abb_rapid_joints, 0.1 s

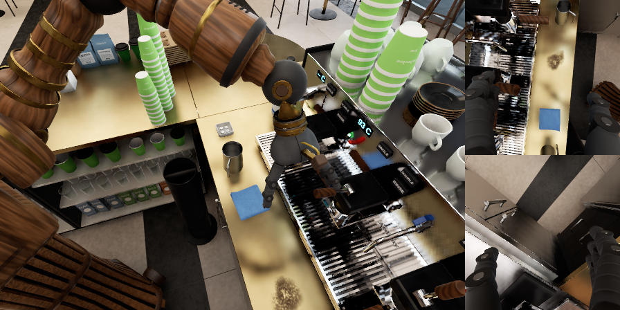R joints 53 0 62 0 -115 -90, 700 -236 1114, 0 0 -100, 0 100 0, 126, tips 0 -75 145, 23 74 147, 0 74 147, -23 74 147. L joints -30 140 85 -19 45 -150, 636 459 1306, 36 -22 -91, -68 -73 -10, 126, tips 0 76 145, 23 -75 147, 0 -70 148, -23 -74 146. Torso joints 908. Camera 646 165 1773, -31 53 -79, 88 47 -3
T_ROB_R: MoveAbsJ [53.4,0.0,61.6,0.0,-115.1,-90.0], vmax, fine, tool0;
T_ROB_R: g_MoveTo 126.1;
T_ROB_R: Set_thumb [0.0,-75.3,145.1];
T_ROB_R: Set_index [23.0,73.6,146.7];
T_ROB_R: Set_middle [0.0,73.6,146.7];
T_ROB_R: Set_ring [-23.0,73.6,146.7];
T_ROB_L: MoveAbsJ [-29.6,139.8,84.6,-18.6,45.3,-149.8], vmax, fine, tool0;
T_ROB_L: g_MoveTo 126.1;
T_ROB_L: Set_thumb [0.0,75.8,144.8];
T_ROB_L: Set_index [23.0,-74.6,146.8];
T_ROB_L: Set_middle [0.0,-70.3,148.1];
T_ROB_L: Set_ring [-23.0,-73.6,146.4];
Set_torso [908.1];

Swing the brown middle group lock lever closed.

T_ROB_R: MoveAbsJ [53.4,-0.1,61.5,-0.1,-114.9,-90.0], vmax, fine, tool0;
T_ROB_L: MoveAbsJ [-23.5,140.2,87.6,-21.3,48.4,-145.5], vmax, fine, tool0;
T_ROB_L: Set_thumb [0.0,75.7,144.9];
T_ROB_L: Set_index [23.0,-74.1,146.5];
T_ROB_L: Set_middle [0.0,-72.9,146.8];
T_ROB_L: Set_ring [-23.0,-73.1,147.1];
